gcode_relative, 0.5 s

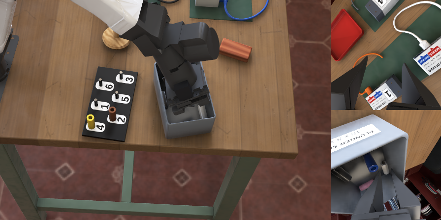R 510 -331 862, 47 -27 -84, 87 30 39, 23. L 325 302 920, 50 -8 -86, -70 -62 -34, 75. Camera 457 -899 1866, -1 47 -88, 99 12 5

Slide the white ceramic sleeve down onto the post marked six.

T1 G91 G1 X4.8 Y-4.7 Z-15.4 A0.0 B0.1 C-0.1 S17.7
